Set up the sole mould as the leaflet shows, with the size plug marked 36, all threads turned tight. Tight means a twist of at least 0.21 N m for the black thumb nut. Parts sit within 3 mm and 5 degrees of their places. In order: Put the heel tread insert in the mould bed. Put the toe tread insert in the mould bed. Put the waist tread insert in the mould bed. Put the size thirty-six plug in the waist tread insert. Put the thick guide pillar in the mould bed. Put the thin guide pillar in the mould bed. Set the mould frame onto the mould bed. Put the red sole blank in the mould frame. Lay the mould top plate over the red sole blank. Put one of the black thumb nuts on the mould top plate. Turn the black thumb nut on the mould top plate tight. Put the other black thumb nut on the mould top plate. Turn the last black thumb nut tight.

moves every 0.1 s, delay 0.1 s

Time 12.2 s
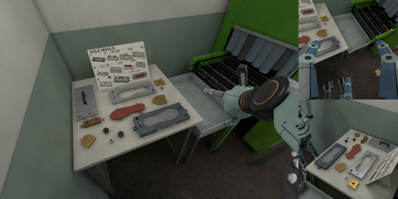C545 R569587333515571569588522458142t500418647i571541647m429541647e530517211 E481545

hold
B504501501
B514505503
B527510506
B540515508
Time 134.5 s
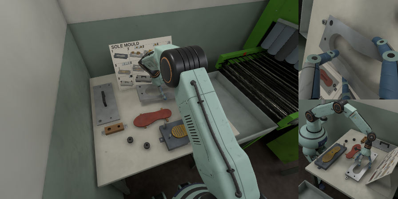C550 R527656405546588513415548476108t500465647i573528646m430527648e523555325 E481550

hold
hold
hold
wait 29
R499501499
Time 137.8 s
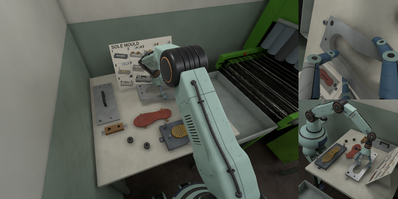C550 R527656405546588513416548476108t500465647i573528646m431527648e523555325 E481550

R499507499
R499511499
R499510500
R499510499
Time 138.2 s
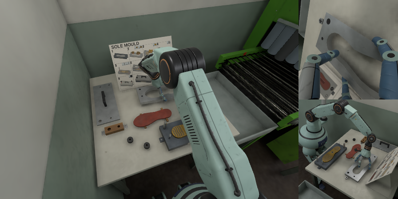C550 R527661405546588513416548476108t500465647i573528646m431526648e522558327 E481550

R499508499
R499504499
Ri454490504
hold
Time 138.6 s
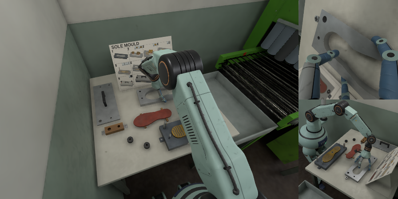C549 R526663405546588513415547476107t500465647i573525646m431523648e522560328 E481550

hold
R502502499i457487504m543485502
R503501500t500491502i463490505m537489503
R504501500t500465501i485503503m513503502
R504500500t500447493i507517495m489519493
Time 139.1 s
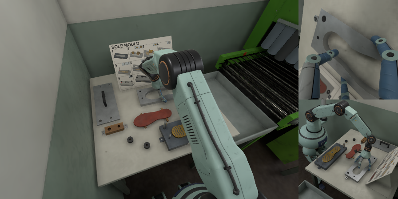C549 R527663405545588513415547476116t500453649i573524646m430522648e522560328 E481550

R504500500t500450488i515521490m482523488
R502500500i517520487m480522485
R501499500t500486494i511517490m490515491
R502499501t500498498i502508497m498507497
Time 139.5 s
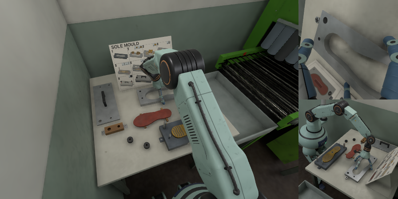C549 R528663405545588513415547476142t500403638i588548635m412548635e523559328 E481550

Rt500498498i498502501m502502501
Ri497498502
hold
R499499500
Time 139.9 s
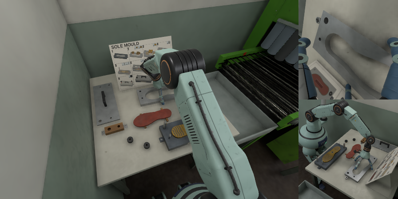C549 R529663405545588513415547476142t500401636i586550635m414550635e523559328 E481550

R500494500
R501489500
R501486500
R501486500
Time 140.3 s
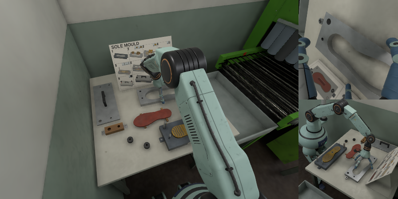C549 R529659405545588513415547476142t500401636i585549636m414550636e524557327 E481550

R500487500
R500489500
R500493500
hold
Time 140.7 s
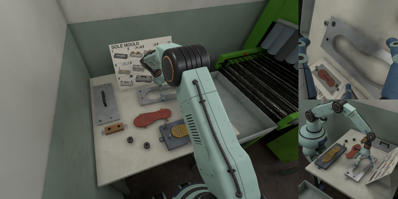C549 R529654405545588513415547476142t500401636i585549636m414550636e524554326 E481550

hold
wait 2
R502491500503497505500t500503502i497498502m505497503
R504481500507494511500t500510505i487493507m514492508
R507476499513491518500t500504502i496498502m505497503
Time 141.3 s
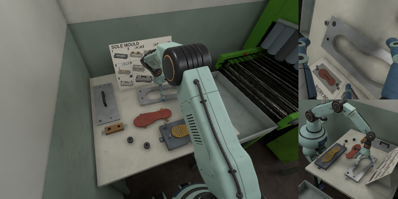C550 R529652405540590517414544475142t500403637i584548637m416548637e527548322 E481550

R508478500518489522500t500510505i487492507m514492507
R507486501512494512500t500499500i501500500m500500501
R505497502501501497500t500507503i491495505m510494505
R500509502491507484500t500499501i504502500m495503499
